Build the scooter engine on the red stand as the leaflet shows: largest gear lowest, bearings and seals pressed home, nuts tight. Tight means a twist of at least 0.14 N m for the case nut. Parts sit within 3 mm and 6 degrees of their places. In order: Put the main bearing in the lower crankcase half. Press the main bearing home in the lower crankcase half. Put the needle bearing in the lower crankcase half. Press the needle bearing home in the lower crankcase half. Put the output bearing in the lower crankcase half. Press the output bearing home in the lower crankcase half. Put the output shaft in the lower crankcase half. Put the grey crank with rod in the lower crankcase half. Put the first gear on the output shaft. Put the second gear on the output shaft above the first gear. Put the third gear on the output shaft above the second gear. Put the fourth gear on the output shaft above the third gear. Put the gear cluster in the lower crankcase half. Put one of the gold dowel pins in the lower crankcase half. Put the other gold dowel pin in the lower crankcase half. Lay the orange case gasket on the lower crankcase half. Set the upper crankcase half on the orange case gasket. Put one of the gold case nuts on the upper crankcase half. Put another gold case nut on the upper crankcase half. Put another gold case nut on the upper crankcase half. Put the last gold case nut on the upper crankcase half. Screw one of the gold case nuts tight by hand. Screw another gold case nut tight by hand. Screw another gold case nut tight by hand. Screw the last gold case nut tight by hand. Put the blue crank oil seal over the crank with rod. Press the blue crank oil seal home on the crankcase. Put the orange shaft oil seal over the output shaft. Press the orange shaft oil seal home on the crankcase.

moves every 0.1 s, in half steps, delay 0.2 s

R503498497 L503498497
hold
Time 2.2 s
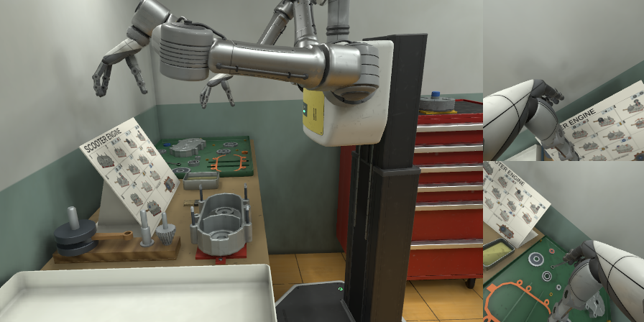C517 R477543612500600500400500492103t509490633i525612635m507613635r489613631e567435628 L415516504500600500600500508103t509510633i525388635m506387635r489387631e476491427

hold
Re488496495
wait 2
R501486496499500502500e496500499 L511498481
R503476497e504500501 L520498459500502500500
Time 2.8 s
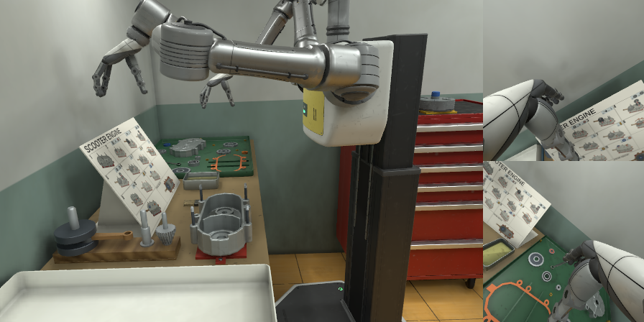C517 R477543611500600500400500492103t509490633i525612635m507613635r489613631e567435627 L415516504500600500600500508103t509510633i525388635m506387635r489387631e476491427

R506474502501500498500e509502502 L527498436500504500500
R506476502e509502502 L533498423500506500500
Re504502501 L539498409500506500500
R503492497500500500500 L544498401501506498500
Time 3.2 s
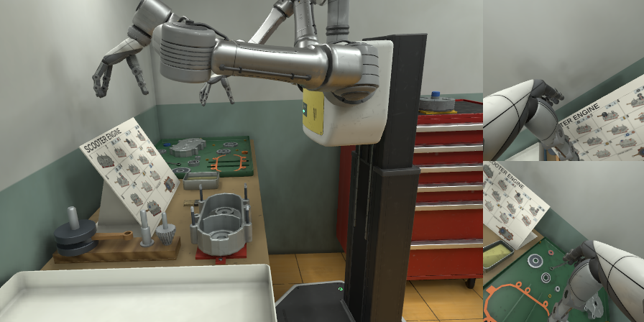C517 R477539611500600500400500492103t509490633i525612635m507613635r489613631e569435627 L418516497500600500600500507103t509510633i525388635m506387635r489387631e478492420

L544498398501506498500
L544498398500506500500
L545500396498506499500
R503498500 L545498396500506497500
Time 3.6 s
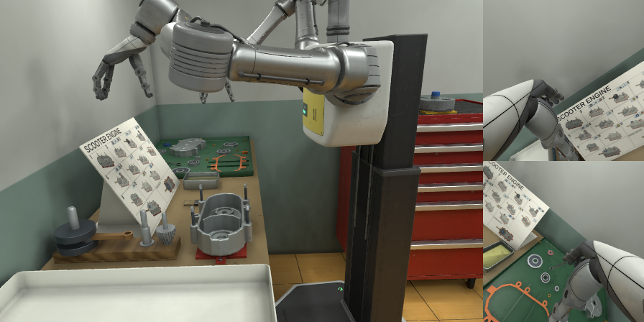C517 R477538611500600500400500492103t509490633i525612635m507613635r489613631e570435627 L427516475499600500600501502103t509510633i525388635m506387635r489387631e490495395

L545498396500506497500e579500415
L544498395500506500500e587492422
L544498395500506500500
L545500396500508497500
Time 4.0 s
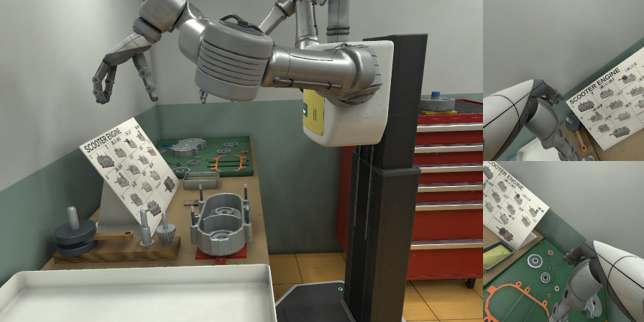C517 R477538612500600500400500492103t509490633i525612635m507613635r489613631e570435627 L435516456500600500600500498103t509510633i525388635m506387635r489387631e502496381

L545498399500508497500
L544498398500506500500
L543502399500506500500
L543506399500508500500
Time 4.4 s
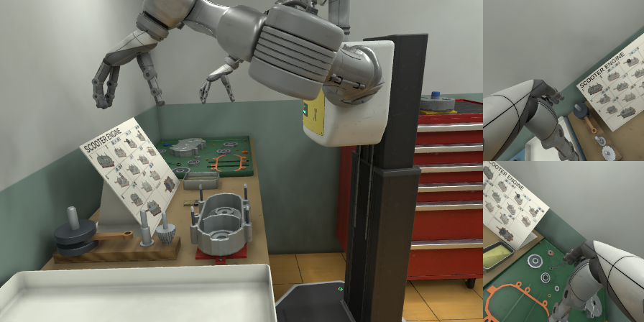C517 R477537611500600500400500492103t509490633i525612635m507613635r489613631e570435627 L445516432500600500600500492103t509510633i525388635m506387635r489387631e529493364

L543512399500508500500
L544518401498506499500
L543526402498504499500
L542530404500504500500
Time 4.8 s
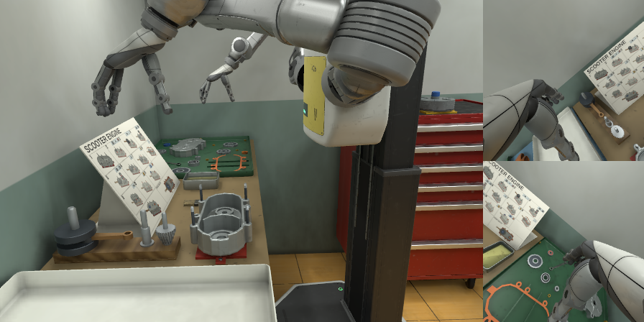C517 R477537611500600500400500492103t509490633i525612635m507613635r489613631e570435627 L453518410500600500599500486103t509510633i525388635m506387635r489387631e554487357

L542538406500506500500
L540542408500506500500
L539546409500504500500
L539546409500504500500
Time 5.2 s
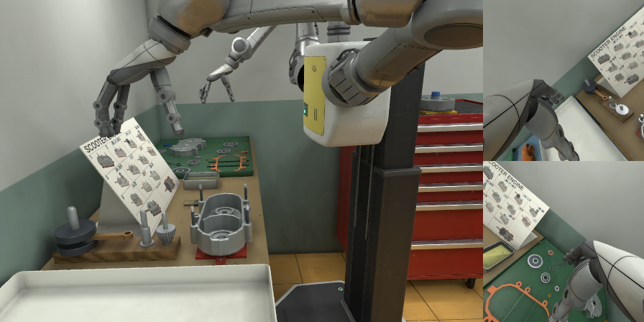C517 R477537611500600500400500492103t509490633i525612635m507613635r489613631e569435627 L461524393500600500598500483103t509510633i525388635m506387635r489387631e569479358

L539546412498506499500
L538544417498506499500
L533540425500506500500
L530534436
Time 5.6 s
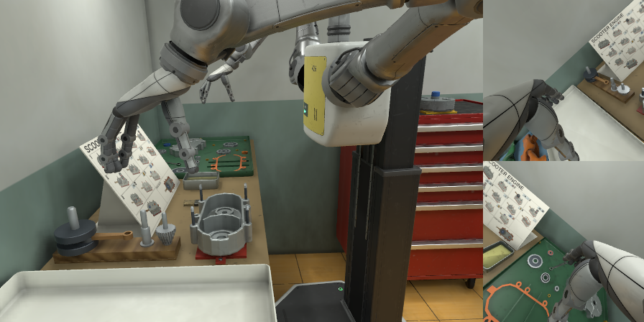C517 R477537611500600500400500492103t509490633i525612635m507613635r489613631e569435627 L469535371500600501598500478103t509510633i525388635m506387635r489387631e581469363

L525526447497504500500
L521522457
L516516469498502499500
L513510479
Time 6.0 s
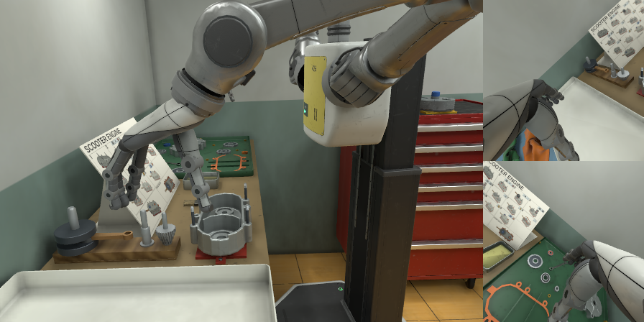C517 R477537611500600500400500492103t509490633i525612635m507613635r489613631e569435627 L475542358499600500597501475103t509510633i525388635m506387635r489387631e582469363

L507504492
L503500497
L502498501
hold
